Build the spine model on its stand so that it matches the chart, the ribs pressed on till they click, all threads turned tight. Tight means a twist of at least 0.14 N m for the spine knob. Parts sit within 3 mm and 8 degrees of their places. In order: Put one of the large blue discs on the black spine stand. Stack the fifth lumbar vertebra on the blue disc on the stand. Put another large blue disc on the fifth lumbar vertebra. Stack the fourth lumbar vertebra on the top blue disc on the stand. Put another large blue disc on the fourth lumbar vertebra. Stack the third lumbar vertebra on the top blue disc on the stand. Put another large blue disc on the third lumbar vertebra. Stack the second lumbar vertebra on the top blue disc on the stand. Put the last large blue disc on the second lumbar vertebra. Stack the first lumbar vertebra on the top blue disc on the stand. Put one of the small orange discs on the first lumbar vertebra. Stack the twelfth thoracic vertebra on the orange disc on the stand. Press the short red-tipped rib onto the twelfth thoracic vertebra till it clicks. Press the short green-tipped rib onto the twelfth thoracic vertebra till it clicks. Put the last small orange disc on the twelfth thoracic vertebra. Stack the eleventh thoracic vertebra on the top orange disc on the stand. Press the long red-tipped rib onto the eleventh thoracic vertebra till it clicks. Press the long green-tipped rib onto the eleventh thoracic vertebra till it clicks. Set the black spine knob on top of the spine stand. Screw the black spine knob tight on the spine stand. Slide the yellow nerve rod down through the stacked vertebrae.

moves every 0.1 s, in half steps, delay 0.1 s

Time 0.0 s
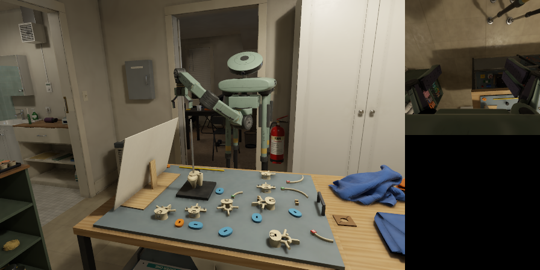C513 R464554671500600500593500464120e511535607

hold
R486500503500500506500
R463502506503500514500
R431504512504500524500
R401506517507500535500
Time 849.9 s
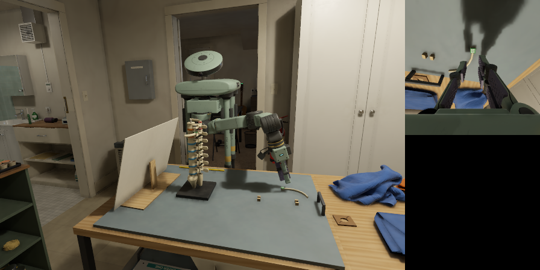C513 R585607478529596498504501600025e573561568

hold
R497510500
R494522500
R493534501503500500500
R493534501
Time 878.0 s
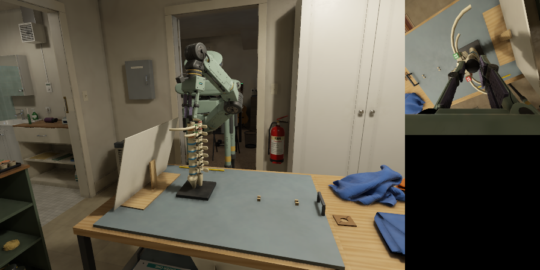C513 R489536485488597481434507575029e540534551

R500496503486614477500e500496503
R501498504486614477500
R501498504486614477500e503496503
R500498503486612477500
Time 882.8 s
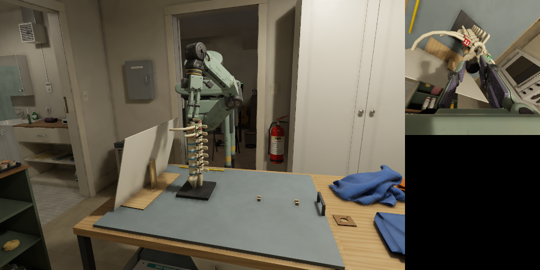C513 R489536485489598481517483403029e541529555

R499500501487614479500
R499500504486616477496e500520483
R499500504486614477500
R499500504489616477500
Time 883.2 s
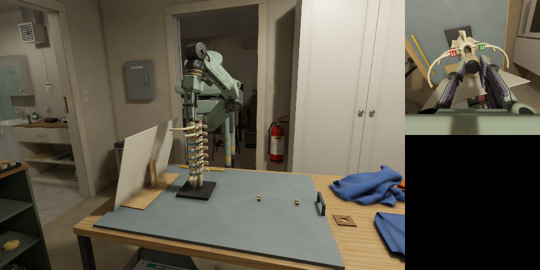C513 R489536485489597480439477424029e541532552

R499500504489616477500
R499500504487616476500e499504496
R500500506487616476500
R503498506489614477500e501498501
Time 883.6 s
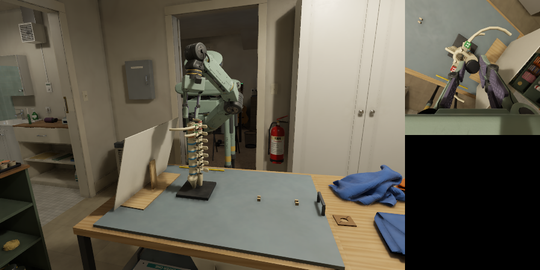C513 R488536485489597480401487493029e541534551

R501498504487616476500
R503498503487614476500e500496503
R503498503487614476500
R503498503487612476500e500496503
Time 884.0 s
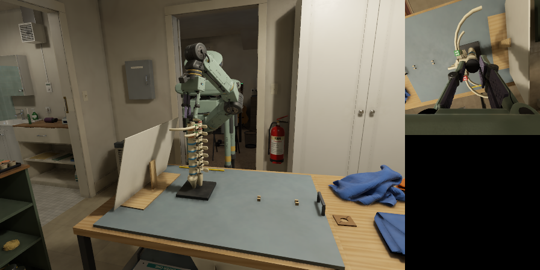C513 R489537485488597481421503561029e541534551

R501498504487614476500
R501498504487614476500e500496503
R501498501486616477500
R500498503486614477500e501496504
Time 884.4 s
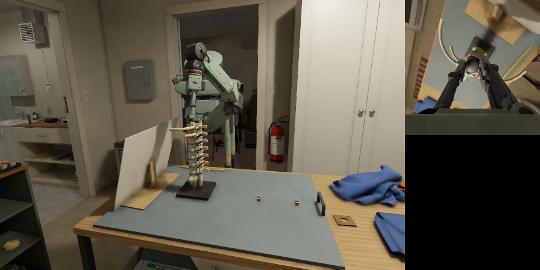C513 R489537485489598481499519598029e540534550

R500498503486616477500
R501498504486614477500e503496503
R501498504486614477500
R501498504487616476500e501496504
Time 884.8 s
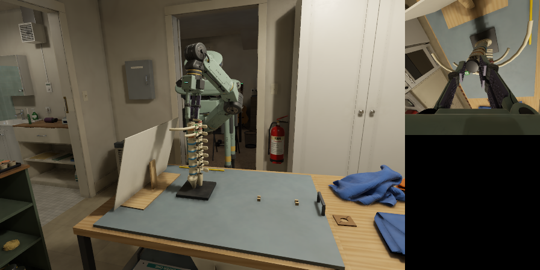C513 R489537485489597481565522573029e540534550

R501498504487616476500
R501498504489612477500e500496503
R501498504489612477500
R504498504490602479510e499494504
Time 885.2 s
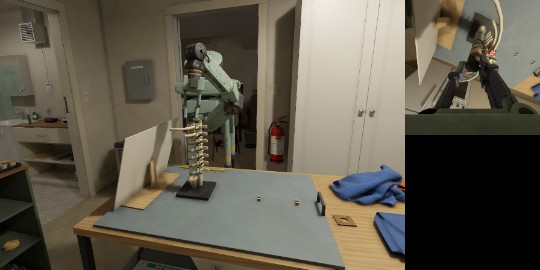C513 R488536485488597480599512500028e541534551

R503498503499526493500
R503498503507442510500
R500500500511396520500
R500502500513386521500
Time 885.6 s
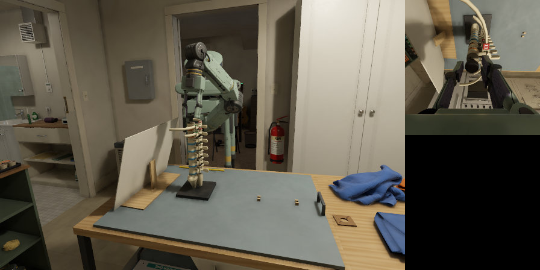C513 R489536485489597481597507478039e541533552

R500500500513386521500
R499500501514386523500
R500500500513386524500
R500500500511388523500
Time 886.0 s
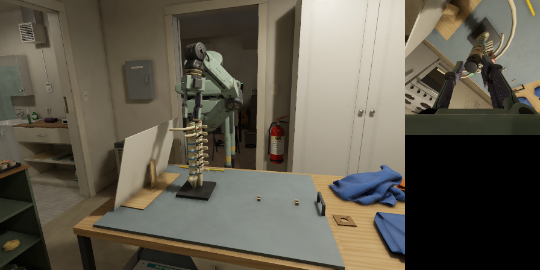C513 R489536485489598481574521564039e541529555

R500500500513388521500
R500500500513388521500e500492506
R500500500511388523500e503500500
R500502500513386524500e503504497
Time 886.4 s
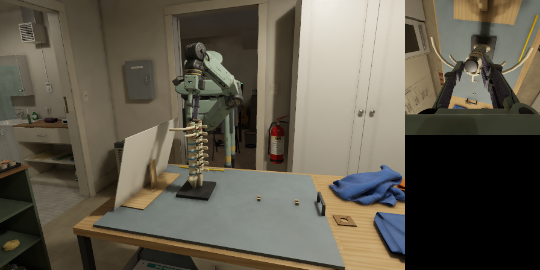C513 R489536485489598481512520597039e541526557

R501500499513386524500e501502499
R500500500514386523500e499500499
R500500500513386521500e500498500
R500500500513386521500e500500500
